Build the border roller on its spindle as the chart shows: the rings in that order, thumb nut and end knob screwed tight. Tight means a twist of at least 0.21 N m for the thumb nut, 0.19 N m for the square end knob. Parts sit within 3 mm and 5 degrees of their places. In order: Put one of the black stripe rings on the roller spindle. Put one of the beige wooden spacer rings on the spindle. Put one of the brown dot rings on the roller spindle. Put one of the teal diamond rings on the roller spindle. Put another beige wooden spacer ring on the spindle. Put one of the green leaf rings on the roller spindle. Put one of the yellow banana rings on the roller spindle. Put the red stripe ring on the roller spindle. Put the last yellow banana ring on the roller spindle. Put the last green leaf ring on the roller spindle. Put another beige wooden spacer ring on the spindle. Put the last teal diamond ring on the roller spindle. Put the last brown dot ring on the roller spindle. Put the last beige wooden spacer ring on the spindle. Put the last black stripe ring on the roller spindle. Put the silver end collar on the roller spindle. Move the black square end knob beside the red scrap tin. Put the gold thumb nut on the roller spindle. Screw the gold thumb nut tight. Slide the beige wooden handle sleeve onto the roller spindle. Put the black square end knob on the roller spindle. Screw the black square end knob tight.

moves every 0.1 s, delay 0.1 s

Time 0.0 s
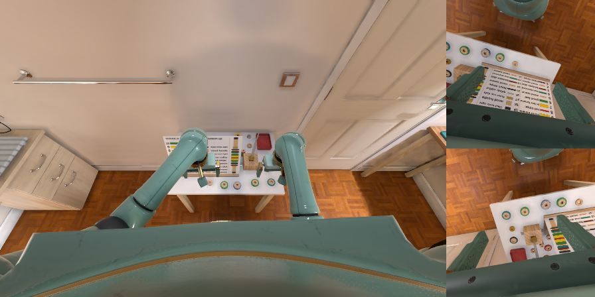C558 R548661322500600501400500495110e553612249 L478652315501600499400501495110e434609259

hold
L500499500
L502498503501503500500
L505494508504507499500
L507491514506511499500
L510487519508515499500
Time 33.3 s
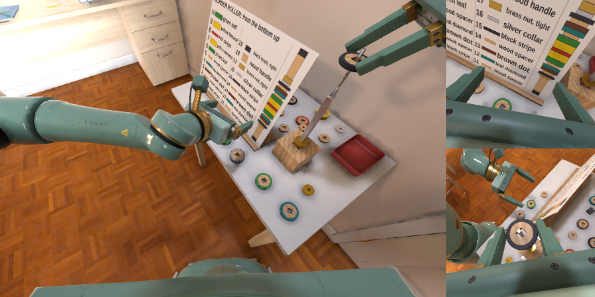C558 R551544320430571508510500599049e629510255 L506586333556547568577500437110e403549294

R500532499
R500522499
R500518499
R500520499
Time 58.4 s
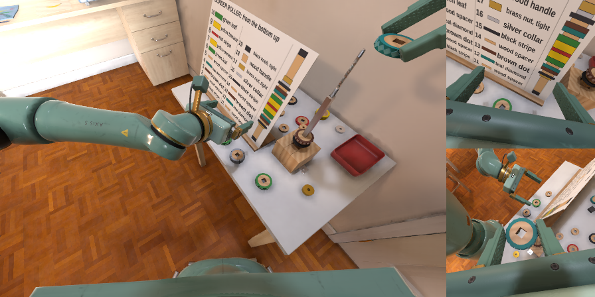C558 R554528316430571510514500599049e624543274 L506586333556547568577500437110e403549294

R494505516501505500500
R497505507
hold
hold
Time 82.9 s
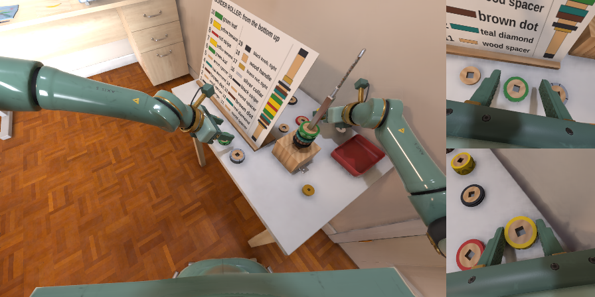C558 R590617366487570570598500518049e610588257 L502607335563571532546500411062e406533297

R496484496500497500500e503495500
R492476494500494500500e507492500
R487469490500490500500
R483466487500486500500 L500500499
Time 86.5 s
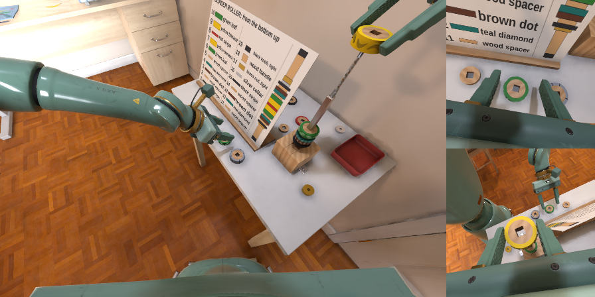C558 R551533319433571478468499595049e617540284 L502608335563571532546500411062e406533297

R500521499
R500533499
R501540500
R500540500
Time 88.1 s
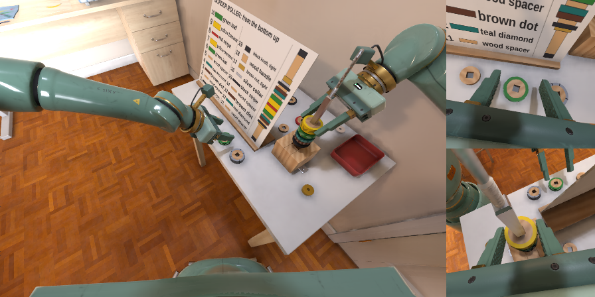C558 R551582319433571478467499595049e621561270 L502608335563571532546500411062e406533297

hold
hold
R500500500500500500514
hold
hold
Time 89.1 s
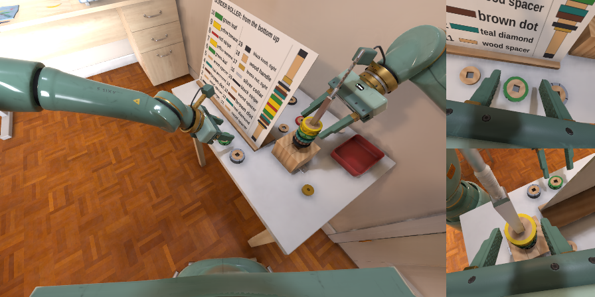C558 R555581321432571479470499595063e623560269 L502608335563571532546500411062e407533297

R526503507500512499500
R523508506501516500500
R518512506501517500500
R512514507500517499500
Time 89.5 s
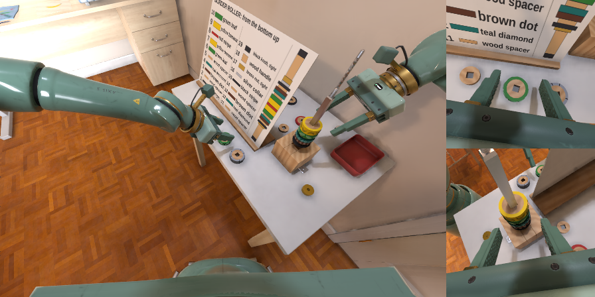C558 R565584324430571495491499600063e628558260 L502608335563571532546500411062e406533297

R506511515500518500500
R500507526500517500500
R495504536500516501500
R491503545501514501500
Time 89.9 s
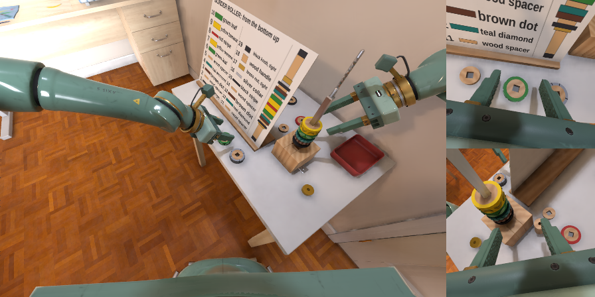C558 R566588334430571512516499599063e626561260 L502608335563571532546500411062e406533297

R493507545501514501500
R499515537500516500500e485518514
R504523528500518499500
R507528522501518499500
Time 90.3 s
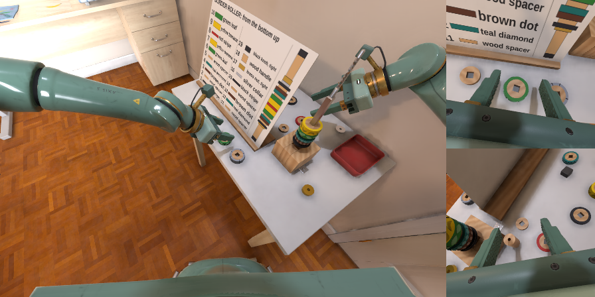C558 R565594350434570527538500592063e620568267 L502608335563571532546500411062e406533297

R509528517501517500500
R509527512501515500500
R507523509500512499500
R504518506500508499500
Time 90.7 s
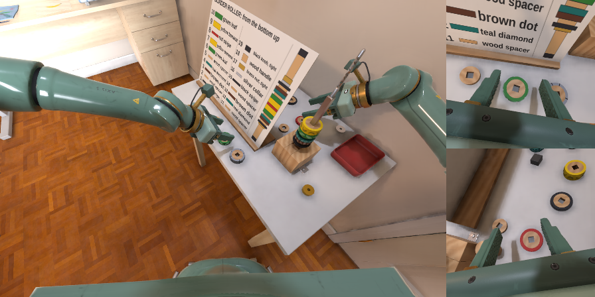C558 R568605357442570541558500582063e618574264 L502608335563571532546500411062e406533297

R502512502
R502505500
hold
hold
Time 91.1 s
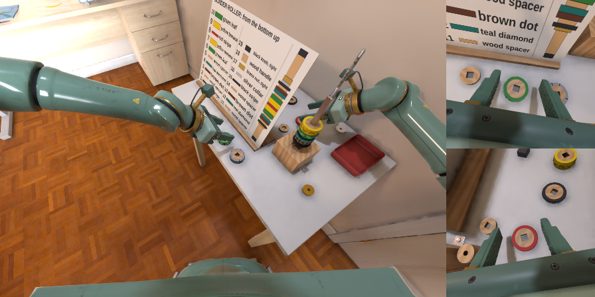C558 R569609358444570543560499580063e617575263 L502608335563571532546500411062e406533297

R499515499
R500528499
R500523500
R500510500
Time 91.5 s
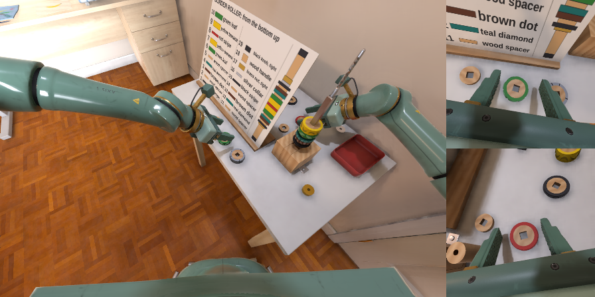C558 R569616357443570543560499580063e615578263 L502608335563571532546500411062e406533297

R500503499500501500500
hold
hold
R500499500500500500460
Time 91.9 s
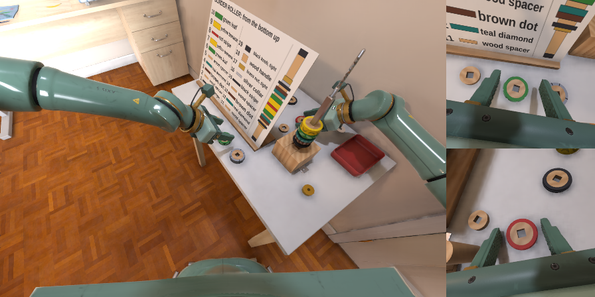C558 R569618358444570543561499580063e615578263 L502608335563571532546500411062e406533297

R500499500500500500460
R500500499500500500460
R500499499500500500490
R500499499500500500490
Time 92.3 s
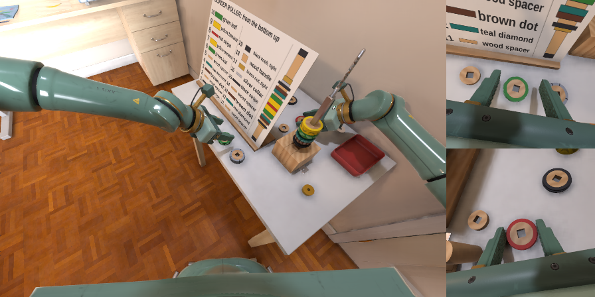C558 R569618357444570543560499580049e615578263 L502608335563571532546500411062e406533297

R499496500500500500490
R499492499500499500500
R498484497500498500500
R497477494500496500500
R493468489500493500500
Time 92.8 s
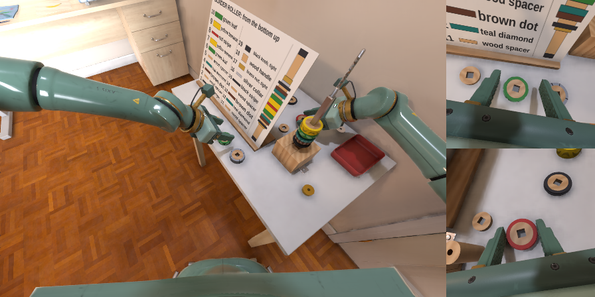C558 R568611356443570542558499581049e617576263 L502608335563571532546500411062e406533297

R490461485500489500500
R488456481500486500500e508483503
R486454478500484501500
R485453477500483501500
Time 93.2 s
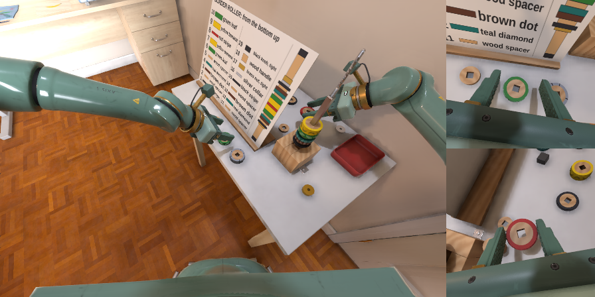C558 R563594349436570531542499591049e621568264 L502608335563571532546500411062e406533297

R485453477499482500500
R485452478499482500500
R486452479500482500500
R487451482500481500500
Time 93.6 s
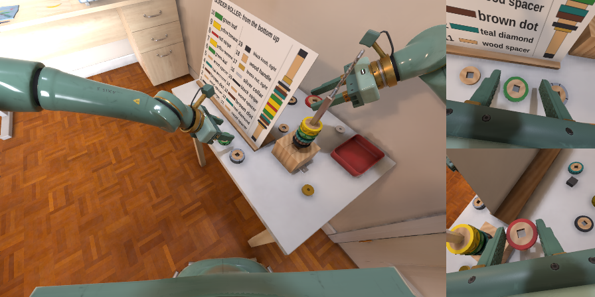C558 R557574339431571513517499598049e622560269 L502608335563571532546500411062e407533297

R488450485500481501500
R490449489500482501500
R492448492500483500500
R494447495500483500500
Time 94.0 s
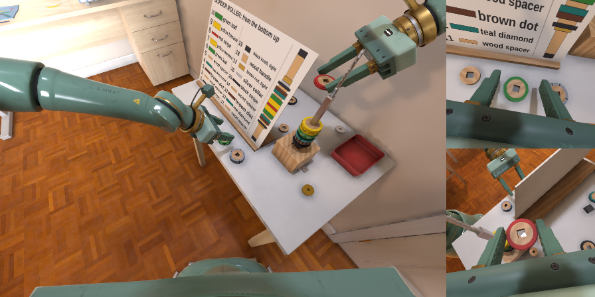C558 R553552334430571494491499600049e618549280 L502608335563571532546500411062e406533297

R496448496500483500500
R497452490500482500500
R498458482500483500500
R499471473500485500500
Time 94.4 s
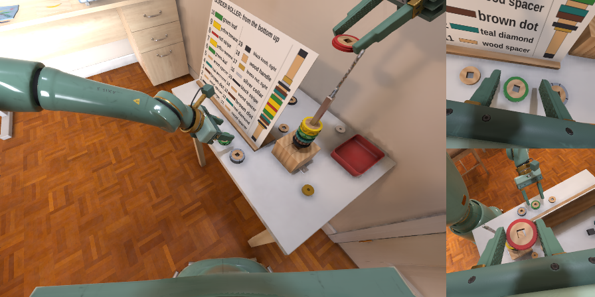C558 R552534331433571478468499595049e613534288 L502608335563571532546500411062e407533297

R499484469500487500500
R499497475499491500500
R499504484499495500500e503508497
R500505492
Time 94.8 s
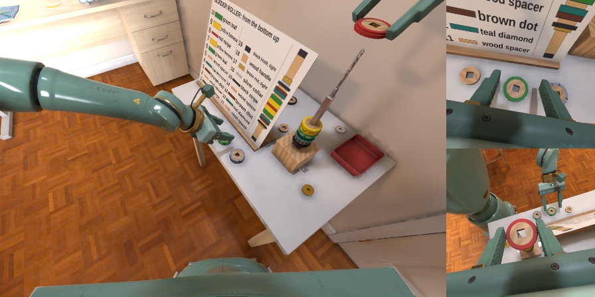C558 R552529321438571467453499588049e614533287 L502608335563571532546500411062e406533297

hold
hold
hold
R498504498
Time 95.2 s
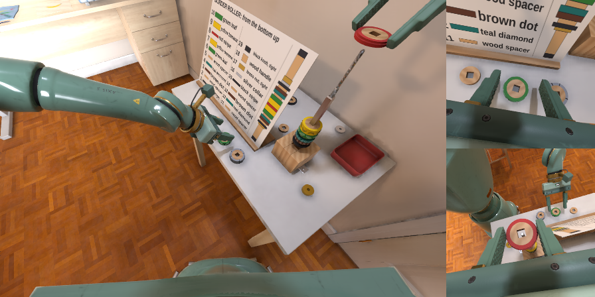C558 R552530319438571467452499588049e614533287 L502608335563571532546500411062e407533297

R497509497
R498511497
R500513499
R500524499
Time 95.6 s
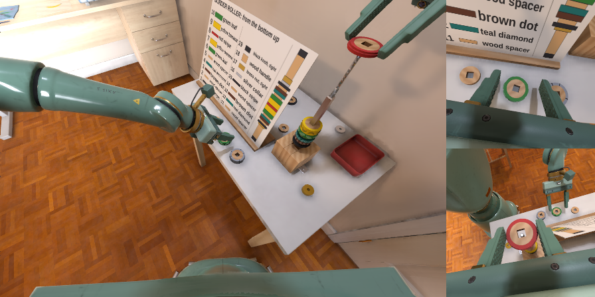C558 R551535319438571467452499588049e615537286 L502608335563571532546500411062e407533297

R500537500
R500543500
R500541499
R500531499
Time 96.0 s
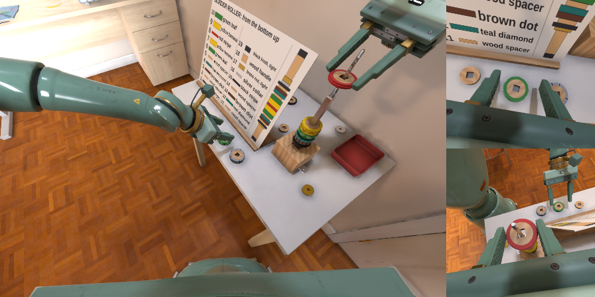C558 R551554319438571466452500588049e618545281 L502608335563571532546500411062e406533297

R500521499
R501519500
R501523499
R500534500
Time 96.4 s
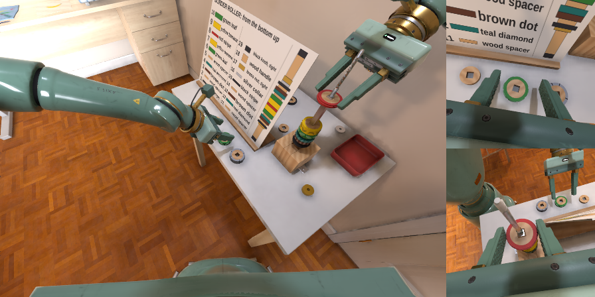C558 R551562319438571467452499588049e619549279 L502608335563571532546500411062e407533297

R500541500500501500500
R500536500
R500525499
R500512499
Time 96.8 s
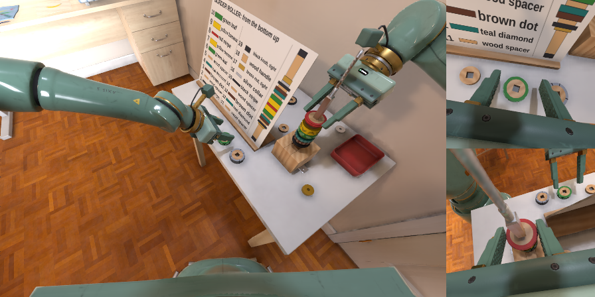C558 R551577319438571467453500588049e620555276 L502608335563571532546500411062e406533297

hold
hold
hold
R500500500500500500515
R500499500501500500514
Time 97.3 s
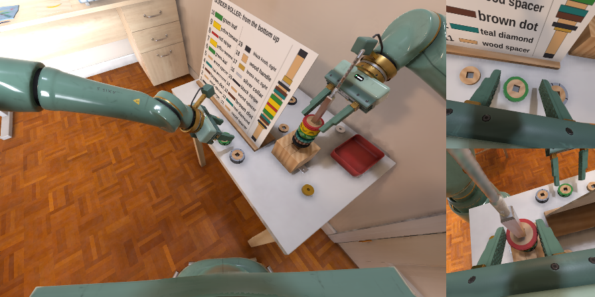C558 R551577319438571467453499588057e620555276 L502608335563571532546500411062e407533297

R505496503
R511492508500502499500
R513490517501506498500
R511489524501510497500
